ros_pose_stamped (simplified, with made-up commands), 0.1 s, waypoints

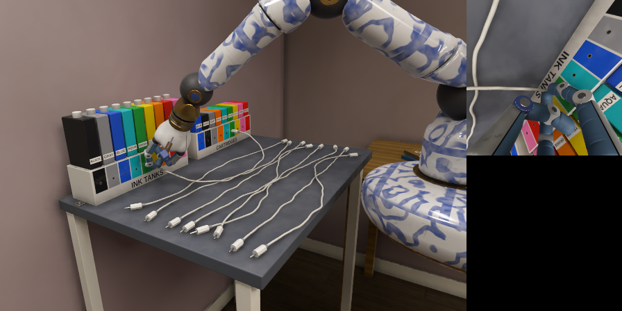R 698 244 55, 58 3 -82, 82 4 58, 19, tips 0 28 101, 8 10 148, -7 8 147. Base. Camera 35 803 352, 57 -76 -31, -81 -59 -4
pose: {position: {x: 0.6979, y: 0.2437, z: 0.0552}, orientation: {x: 0.657, y: 0.690, z: 0.220, w: 0.207}}
gripper: {position: 0.0189}
thumb: {thumb_x: 0.0000, thumb_y: 0.0284, thumb_z: 0.1009}
index: {index_x: 0.0079, index_y: 0.0102, index_z: 0.1477}
middle: {middle_x: -0.0071, middle_y: 0.0085, middle_z: 0.1469}
base: {forward: 0.0000, left: 0.0000, turn_left: 0.000}

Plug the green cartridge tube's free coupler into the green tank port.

pose: {position: {x: 0.6984, y: 0.2434, z: 0.0554}, orientation: {x: 0.657, y: 0.690, z: 0.221, w: 0.208}}
gripper: {position: 0.0174}
thumb: {thumb_x: 0.0000, thumb_y: 0.0280, thumb_z: 0.1019}
index: {index_x: -0.0088, index_y: 0.0066, index_z: 0.1386}
middle: {middle_x: 0.0070, middle_y: 0.0079, middle_z: 0.1396}
base: {forward: -0.0003, left: 0.0000, turn_left: 0.000}
